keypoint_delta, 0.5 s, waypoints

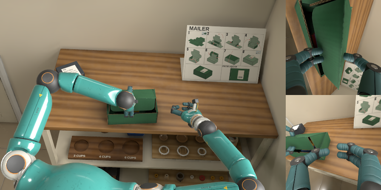R 216 1081 925, -33 41 85, 94 18 28, 16, tips 0 -17 129, 12 16 130, -12 16 131. L -8 1108 963, 8 77 63, 2 -64 77, 45, tips 0 32 131, 12 -31 132, -12 -30 133. Base. Camera 1234, 3 74 67, 100 -4 0

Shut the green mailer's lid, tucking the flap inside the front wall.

R500500501496500498504501500t500500500i500499500m500500500 L506506500485537469485513464t500498499i500501499m500500499 B500500500
